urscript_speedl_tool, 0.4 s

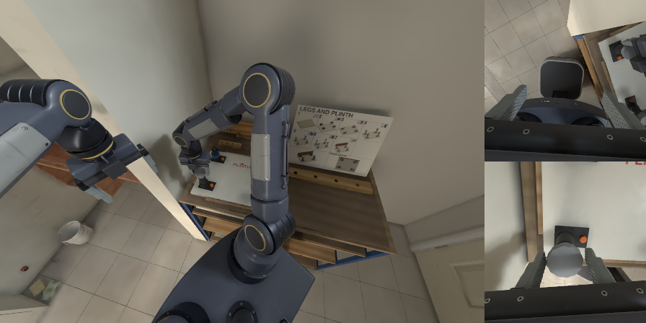R -184 588 399, 0 100 0, 99 0 -10, 56. L -284 361 213, 0 100 0, 69 0 73, 110. Base. Head -46 52. Camera 727, 0 79 61, 100 0 0

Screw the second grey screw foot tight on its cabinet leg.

speedl(in_tool([0.001, 0.001, -0.003, 0.00, 0.00, -0.59]), a=5) # right
rq_move(154) # right
speedl(in_tool([0.000, 0.001, 0.000, 0.00, 0.00, 0.00]), a=5) # left
rq_move(0) # left
set_base([0.000, 0.000, 0.000])
set_head([0.00, 0.00])
